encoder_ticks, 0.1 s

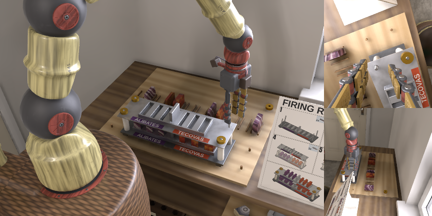R joints 30 18 39 90 0 33 80, 497 -275 176, -1 0 -100, -94 34 0, 42. Torso joints 324. Base. Camera -388 -516 956, 67 38 -63, 44 -90 -8
2395,2251,2486,3075,2043,2428,2954,42,324,0,0,2048

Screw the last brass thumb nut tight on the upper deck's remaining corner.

2383,2325,2463,2995,2053,2451,2736,42,324,0,0,2048
